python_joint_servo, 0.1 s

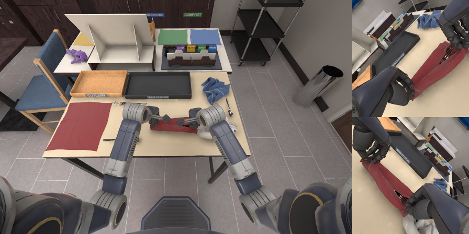R joints 24 15 -48 96 4 -75 14, 478 -85 72, -8 -2 -100, 97 21 -8, 0, tips 15 41 125, 22 51 126, 3 51 126, -13 47 122, -27 49 109. L joints -10 13 -4 93 0 -75 2, 492 103 67, -9 2 -100, -98 20 9, 0, tips 15 -43 122, 21 -56 125, 4 -54 124, -13 -52 122, -27 -53 109. Torso joints 707. Base. Head 0 56. Camera 104 0 706, 56 0 -83, 0 -100 0
right.servo_j([0.417, 0.268, -0.843, 1.682, 0.068, -1.307, 0.251])
right.gripper.move(0.000)
right.move_thumb(0.015, 0.041, 0.125)
right.move_index(0.022, 0.051, 0.126)
right.move_middle(0.003, 0.051, 0.126)
right.move_ring(-0.013, 0.047, 0.122)
right.move_little(-0.027, 0.049, 0.109)
left.servo_j([-0.168, 0.224, -0.067, 1.631, -0.003, -1.300, 0.034])
left.gripper.move(0.000)
left.move_thumb(0.015, -0.043, 0.122)
left.move_index(0.021, -0.056, 0.125)
left.move_middle(0.004, -0.054, 0.124)
left.move_ring(-0.013, -0.052, 0.122)
left.move_little(-0.027, -0.053, 0.109)
torso.move(0.707)
base.move(0.000, 0.000, 0.000)
head.move(0.000, 0.979)

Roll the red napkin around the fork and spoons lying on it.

right.servo_j([0.390, 0.337, -0.828, 1.635, 0.120, -1.340, 0.265])
right.move_thumb(0.016, 0.058, 0.119)
right.move_index(0.020, 0.041, 0.122)
right.move_middle(0.004, 0.045, 0.123)
left.servo_j([-0.167, 0.268, -0.066, 1.586, -0.001, -1.329, 0.031])
left.move_thumb(0.017, -0.051, 0.119)
left.move_index(0.020, -0.050, 0.123)
left.move_middle(0.004, -0.053, 0.124)
